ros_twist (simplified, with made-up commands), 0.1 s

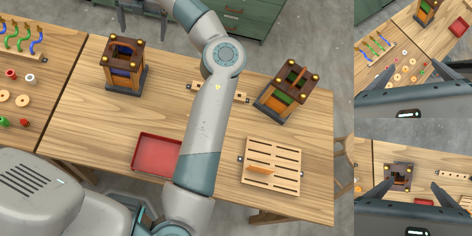R 695 4 295, 0 0 -100, 0 -100 0, 128. L 456 517 295, 18 -41 -90, -61 -76 22, 128. Base. Camera 74 -196 1053, 41 2 -91, 22 -97 8

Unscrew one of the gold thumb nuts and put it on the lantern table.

right_twist: {linear: {x: 0.000, y: 0.000, z: 0.000}, angular: {x: 0.00, y: 0.00, z: 0.00}}
right_gripper: {position: 0.128}
left_twist: {linear: {x: 0.082, y: -0.097, z: -0.017}, angular: {x: -0.09, y: -0.34, z: -0.69}}
left_gripper: {position: 0.128}
cmd_vel: {linear: {x: 0.000, y: 0.000}, angular: {z: 0.00}}
